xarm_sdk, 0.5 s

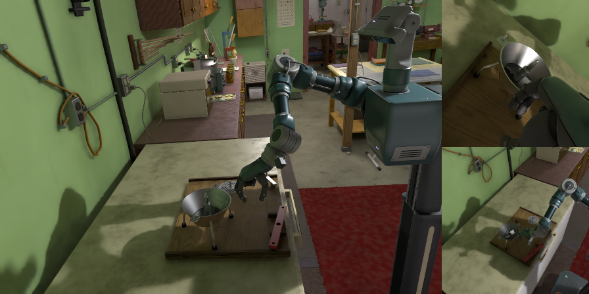R 514 134 149, 2 0 -100, 100 -7 2, 38, tips 15 20 124, 24 73 125, 6 74 125, -10 41 66, -22 39 59. Base. Camera 506 1035 739, 10 -91 -41, -99 -6 -10
arm.set_servo_cartesian([514.5, 133.6, 148.7, 179.1, -0.1, 86.2])
arm.set_gripper_position(339)
arm.move_thumb(15.0, 20.2, 124.3)
arm.move_index(24.1, 73.1, 125.1)
arm.move_middle(6.4, 73.9, 125.4)
arm.move_ring(-9.7, 40.7, 66.1)
arm.move_little(-21.6, 39.4, 59.3)
base.move(0.0, 0.0, 0.0)

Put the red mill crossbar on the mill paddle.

arm.set_servo_cartesian([439.5, 140.8, 82.6, 180.4, 0.0, 74.3])
arm.move_thumb(15.3, 20.4, 124.3)
arm.move_index(24.0, 73.0, 125.1)
arm.move_middle(6.4, 74.0, 125.4)
arm.move_ring(-9.7, 40.7, 66.5)
arm.move_little(-21.4, 39.4, 58.7)
